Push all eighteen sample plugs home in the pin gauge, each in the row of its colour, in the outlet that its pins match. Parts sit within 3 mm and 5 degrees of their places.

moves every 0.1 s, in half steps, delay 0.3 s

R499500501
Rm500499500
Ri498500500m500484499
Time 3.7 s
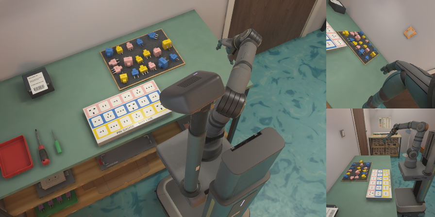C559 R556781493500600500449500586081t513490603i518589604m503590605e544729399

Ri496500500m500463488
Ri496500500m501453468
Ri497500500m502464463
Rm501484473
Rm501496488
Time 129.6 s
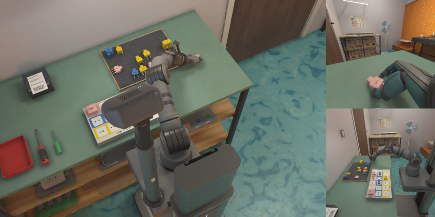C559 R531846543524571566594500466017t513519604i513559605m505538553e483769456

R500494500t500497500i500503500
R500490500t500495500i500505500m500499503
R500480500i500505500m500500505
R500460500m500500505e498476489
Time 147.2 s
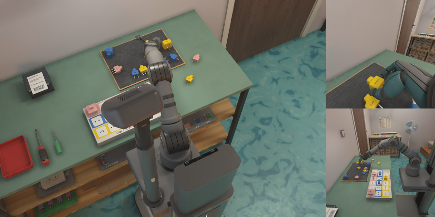C559 R477828552453576544573506569017t513518604i512558605m506538553e489750445

R663502417498482507500
R659502410501478507500
R655502403505476506500
R651502396507474505500
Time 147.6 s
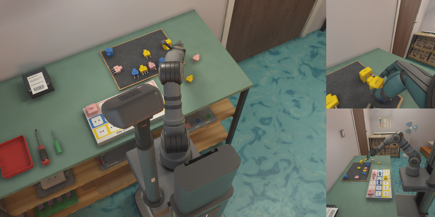C559 R504828540447576538566509574017t513518604i512558605m506538553e499744441

R644502388508474503500
R639502382510472502500
R631504376511470501500
R621506374511468501500
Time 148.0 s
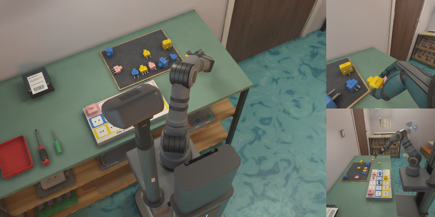C559 R525828526441573533557508582017t513518604i512558605m506538553e507742438

R603514385510470499500
R581524405507476499500
R551530437504484499500
R529530466503490500500
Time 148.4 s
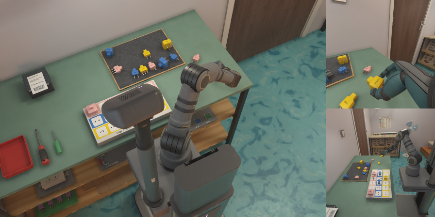C559 R546828506436571528543503590017t513518604i512558605m506538553e518743435

hold
R503512497
R500504500
hold
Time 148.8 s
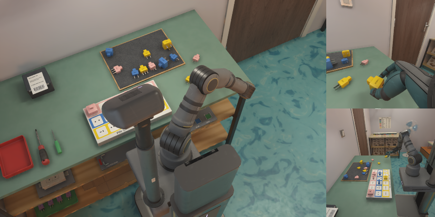C559 R555833496433571524534500594017t513518604i512558605m506538553e527748435

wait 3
R497498500
R496498501
hold
hold
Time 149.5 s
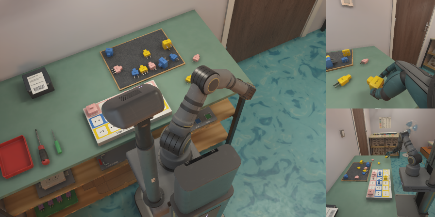C559 R555834495433571524534500594017t513518604i512558605m506538553e528748436

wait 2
R500512500
R500524500
R499540501
R499548501
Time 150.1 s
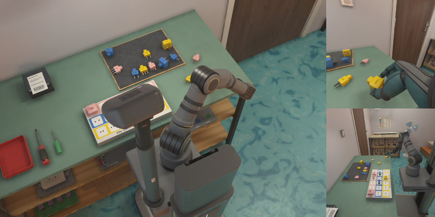C559 R554833496433571524534500594017t513518604i512558605m506538553e527748436

R499548501
R500544500t502512497
R500536500
R500528500
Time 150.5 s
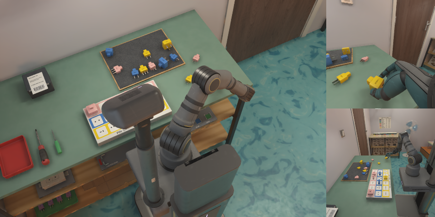C559 R554838496433571524534500594017t513518604i512558605m506538553e529751437

hold
hold
hold
hold
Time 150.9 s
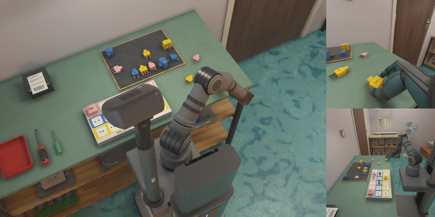C559 R554845496433571524534500594017t513519604i512558605m506538553e532755440

Rt501509498i502491498
R499498501t500503500i500497500
R499496501t500499500i500501500
Rt500499500
R499496501t500498500i500502500
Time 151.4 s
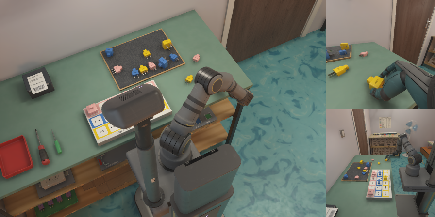C559 R554846496433571524534500594017t513518604i513558605m506538553e532755440

R500494500t500498500i500502500
R500488500t500495500i500506500m500500502
R500478500i500506500m500499505
R497456503m500498506
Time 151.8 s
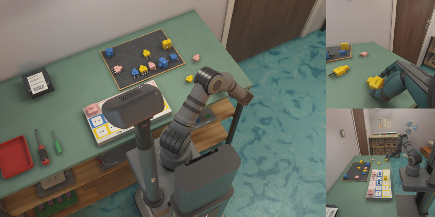C559 R554845496433571524534500594020t513516604i512560605m506538553e532755439

R491434505500496497500m500499506
R467424514498486491500m500500505
R436430525495472486500
R392452544491452476500
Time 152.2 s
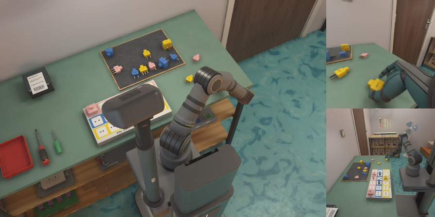C559 R554842496433571524534500594027t513512604i512566605m506537557e531753439

R355470561490434466500
R329486571494424457500
R317492575498420453500
R314494572505420449500m500500501
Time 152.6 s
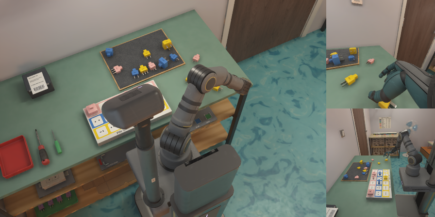C559 R546832499436575515522500597027t513512604i512566605m506537562e523746436

R310494570511422450500e413498517
R310496567518424448500
R310496567524426452500
R310498564531428453500
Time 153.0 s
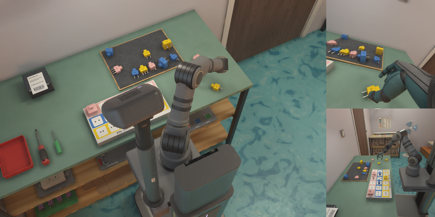C559 R519830509456589489480502598027t513512604i512566605m506537562e511743438

R313498564538430455500
R311498563543432458500
R313500562547434460500
R313500559553436466500
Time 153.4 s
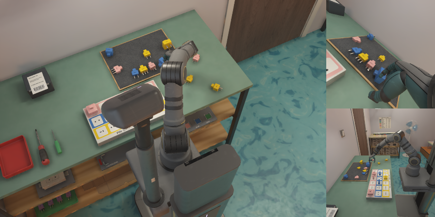C559 R490830520488599487442504581027t513512604i512566605m506537563e497744441

R315502557557438470500
R317502558561440475500
R320504558563444480500
R327506557564448485500
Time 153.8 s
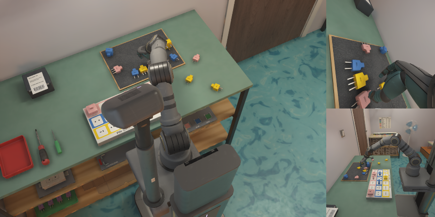C559 R457830532513598516414503551027t513512604i512566605m506537563e483750444

R343508553560454489500
R379506542548464494500
R415506531536476497500
R457504518520486501500
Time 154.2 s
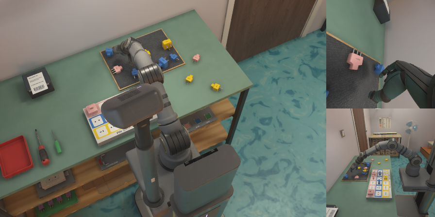C559 R428831542513584552403501523027t513512604i512566605m506537563e475761448

R482502510
hold
hold
hold
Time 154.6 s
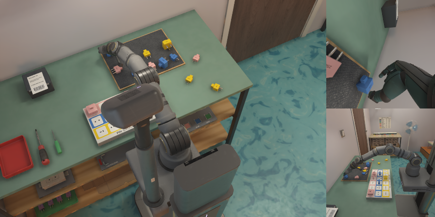C559 R414831547507573568400501509027t513512604i512566605m506537563e473768451

hold
hold
R503500500
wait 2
R503498500
hold
